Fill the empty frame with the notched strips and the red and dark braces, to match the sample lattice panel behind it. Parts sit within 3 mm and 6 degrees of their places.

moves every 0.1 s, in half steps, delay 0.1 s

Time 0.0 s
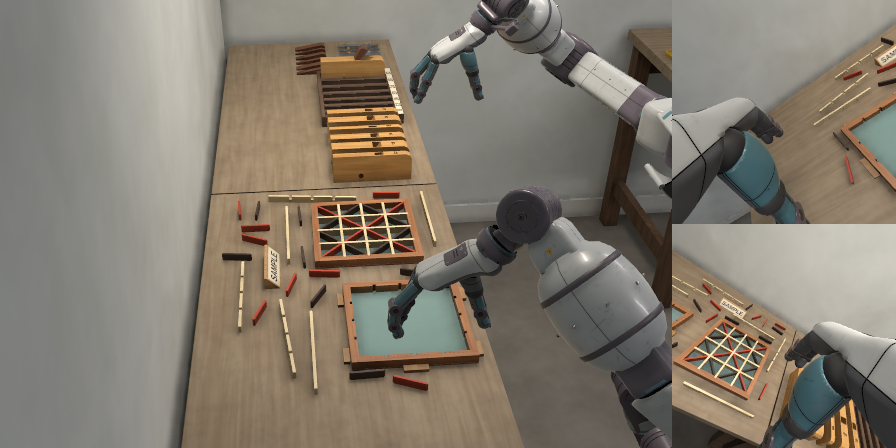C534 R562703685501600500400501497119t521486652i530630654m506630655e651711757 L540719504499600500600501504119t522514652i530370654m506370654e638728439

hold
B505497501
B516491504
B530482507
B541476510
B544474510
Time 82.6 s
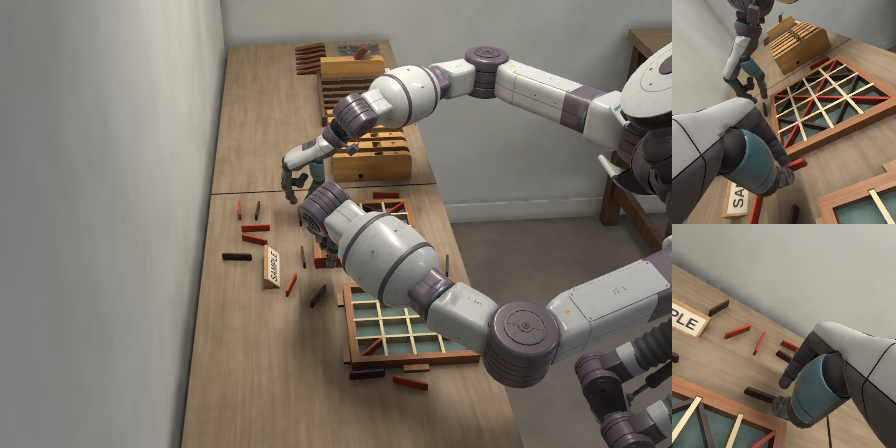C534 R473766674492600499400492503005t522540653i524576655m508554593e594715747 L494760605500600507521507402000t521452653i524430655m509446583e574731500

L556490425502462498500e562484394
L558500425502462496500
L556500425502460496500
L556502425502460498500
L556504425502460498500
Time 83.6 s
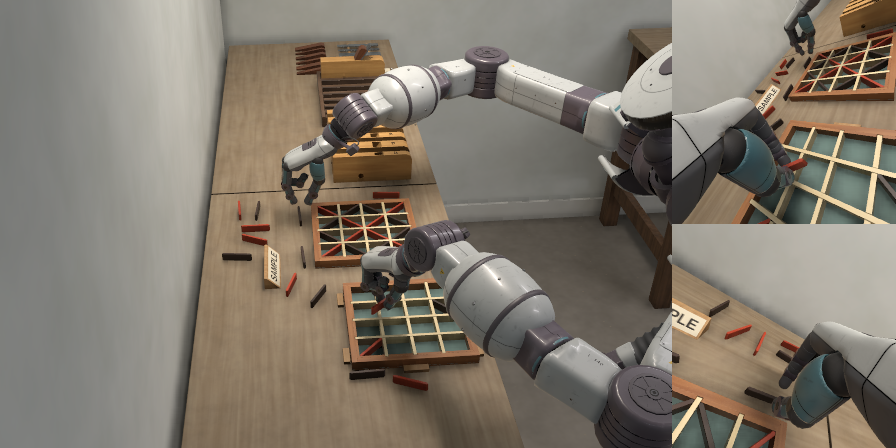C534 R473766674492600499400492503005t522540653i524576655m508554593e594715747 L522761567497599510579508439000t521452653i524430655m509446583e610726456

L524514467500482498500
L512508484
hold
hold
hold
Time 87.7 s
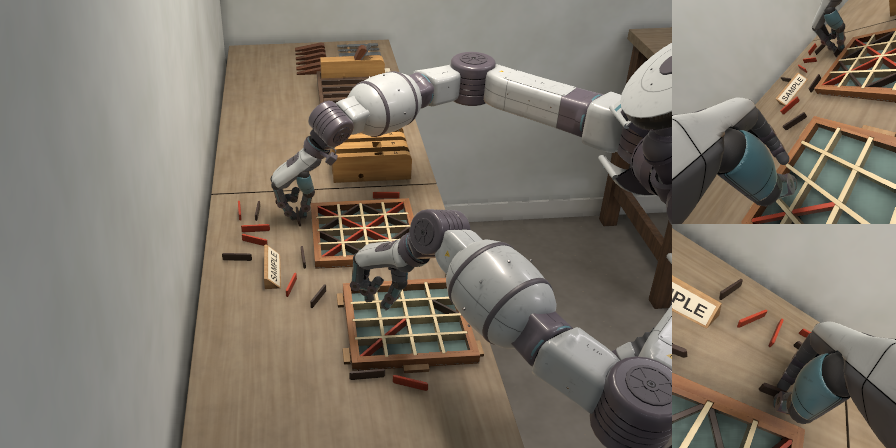C534 R471774670513599501401513503000t522546653i525569654m508555590e583715737 L514756566493600503590508456007t522461653i524424655m509445592e606723459

R502500500m500500496 L392500545500476502500e424496577
R502486500i501496499m500500496 L394502544500476502500e427498581
R500470500 L394500544498474502500e431498584
R502450498500498500500 L396502544498476502500e435496586
R505442493 L404502541500478504500e443494583
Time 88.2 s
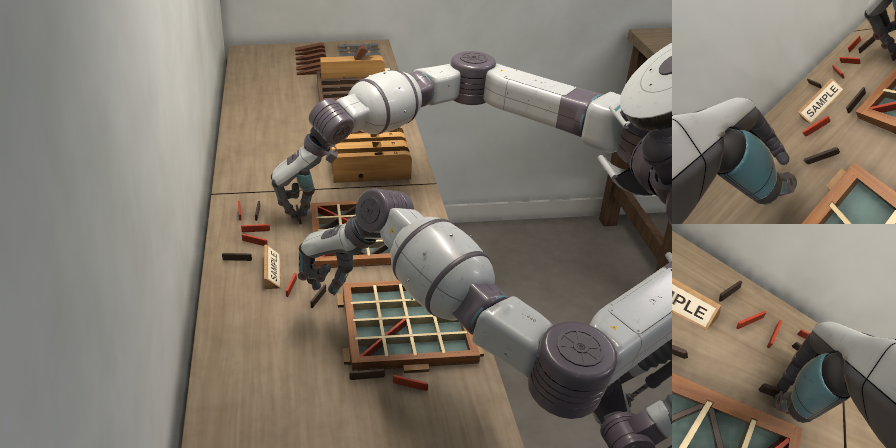C534 R471772670513599501401513503000t521547653i525569655m508555584e584714737 L487756577494600503597506476005t522460653i524424655m509446593e586722478

R521446475500494500500 L427502531500482504500
R537454455498488502500 L452500520500488504500
R557472433498482504500 L477500507
R569488420499480506500e512498513 L492500501
R574500411496478504500e507500507
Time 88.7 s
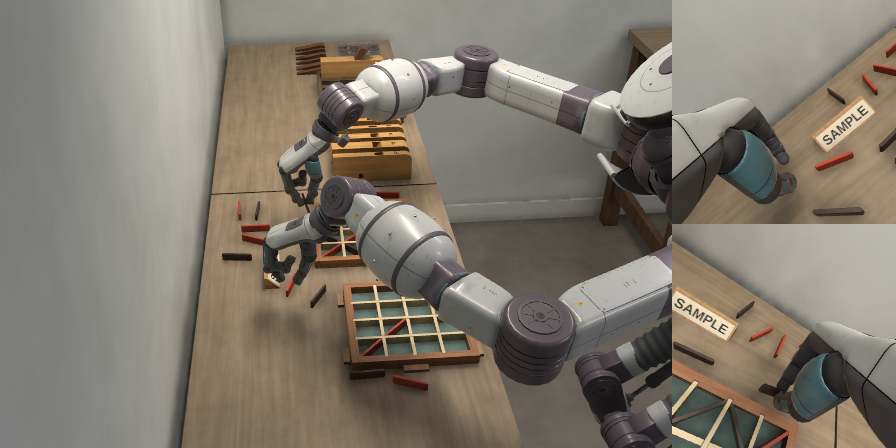C534 R478760662511599501401511495000t521547653i525569655m508555584e585710738 L471756584493600502599507489005t522460653i524424655m509446593e577722493

R574502411496478504500e507500507
R575502413494478505500e502500502
R574504411494478505500
R574500411494478505500
R574500411494476505500
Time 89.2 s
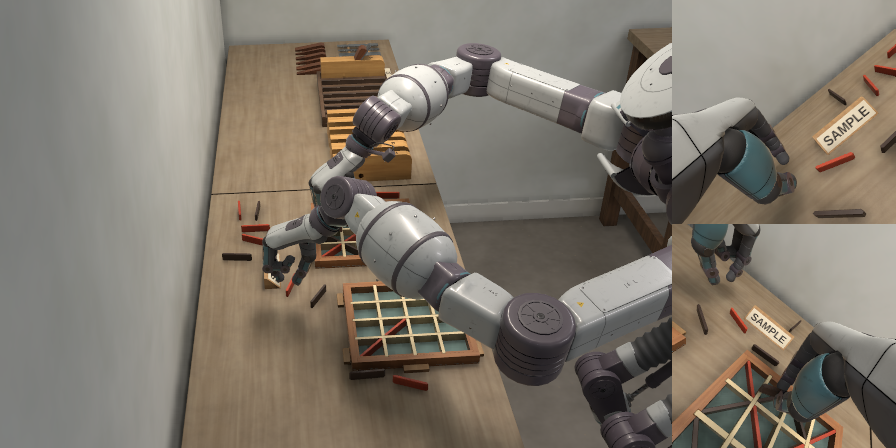C534 R496760640505600500403505476000t521547653i525569655m508555584e586711740 L471756584492600502599508489005t522460653i524424655m509446593e577722493

R574500411494476503500e488500487
R575500413494478503500
R575502413494478503500
R572504411494478503500t501505499i500496499m500500499
R572510411494476503500e477506474
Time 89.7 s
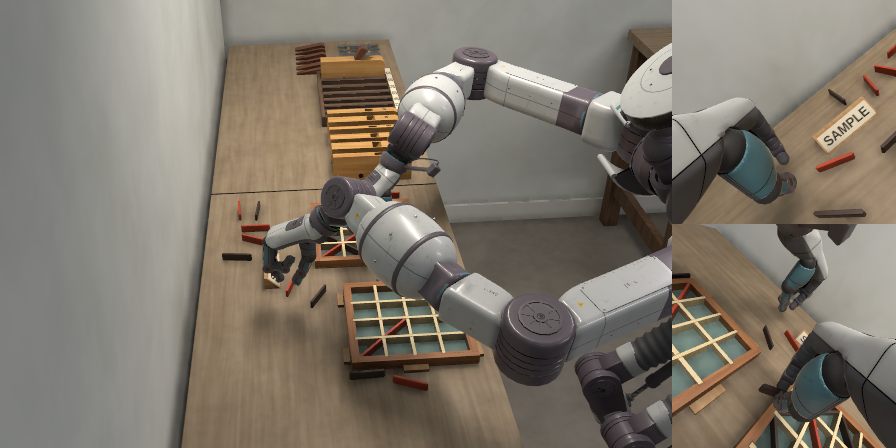C534 R515760617501600497410500457000t521547653i525569655m508555584e583712737 L471756584492600502599508489005t522460653i524424655m509446593e577722493

R573518413494476503500e477508474
R571524415494478503500e474514471
R565526422494480503500e474520469
R551520440494484503500e481516476
R534514460496490500500
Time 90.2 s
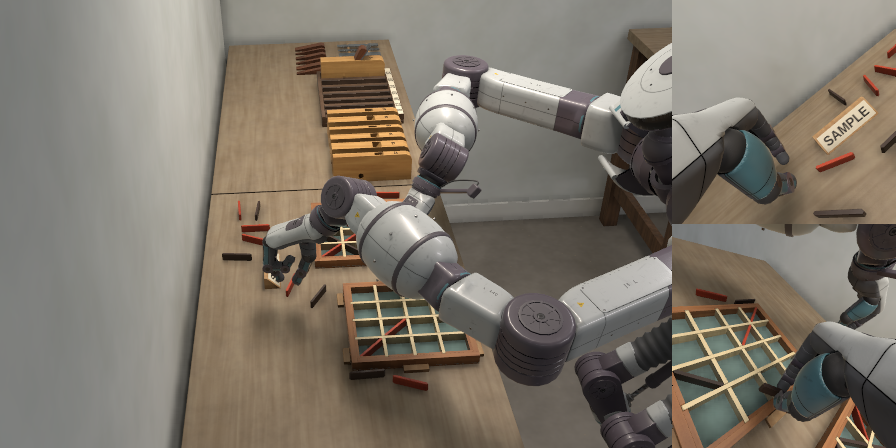C534 R533764595499600493420495441000t521547653i524569655m508555583e577715729 L471756584492600502599508489005t522460653i524424655m509446593e577722493

R516506482
R504502496498498500500
R498500500
hold
R500500500
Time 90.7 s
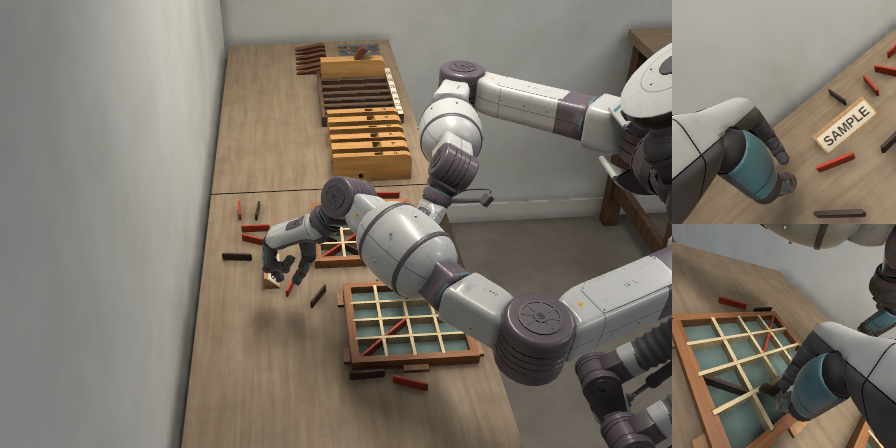C534 R537766590499600491423493437000t521547653i524569655m508555583e575716727 L471756584492600502599508489005t522460653i524424655m509446593e577722493

R500502500498500498500
R502508500494500497500
R500514502491502495500
R498516504491504493500
R494512503496504496500
